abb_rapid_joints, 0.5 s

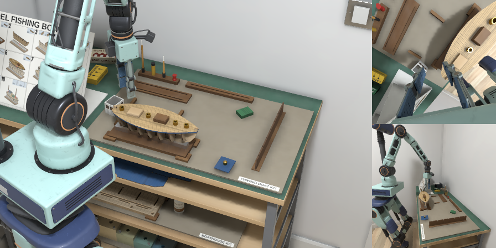R joints -1 20 23 123 -14 38 58, 395 141 945, 1 -1 -100, -40 -91 0, 53. Torso joints 378. Camera -630 -931 2017, 60 49 -64, 64 -77 0
MoveAbsJ [-1.3,20.5,23.0,123.5,-13.8,38.1,57.7], vmax, fine, tool0;
g_MoveTo 53.0;
Set_torso [378.4];

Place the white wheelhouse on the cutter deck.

MoveAbsJ [-7.7,29.1,25.5,117.9,-21.0,36.9,49.9], vmax, fine, tool0;
